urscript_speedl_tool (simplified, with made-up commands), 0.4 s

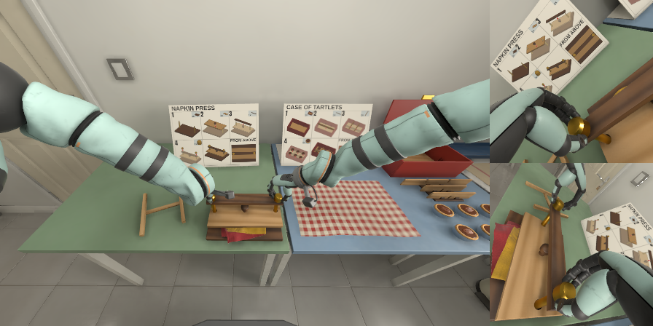R 110 447 329, 0 100 0, -80 0 60, 20, tips 12 22 104, 20 54 105, 5 54 105. L -114 447 330, 0 100 0, 14 0 -99, 20, tips 12 -23 104, 20 -56 105, 5 -55 105. Base. Head 0 34. Camera 572, 0 67 74, 100 0 0

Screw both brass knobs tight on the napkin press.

right: speedl(in_tool([-0.002, 0.000, 0.001, -0.01, 0.00, 2.10]), a=5)
right: rq_move(237)
right: set_thumb([0.001, 0.003, 0.000])
right: set_index([0.000, 0.001, 0.002])
right: set_middle([0.000, 0.000, 0.000])
left: speedl(in_tool([0.000, -0.001, 0.000, -0.01, 0.00, 2.10]), a=5)
left: rq_move(240)
left: set_thumb([0.000, 0.000, 0.000])
left: set_index([0.000, 0.000, 0.000])
left: set_middle([0.000, 0.000, 0.000])
set_base([0.000, 0.000, 0.000])
set_head([0.00, 0.00])
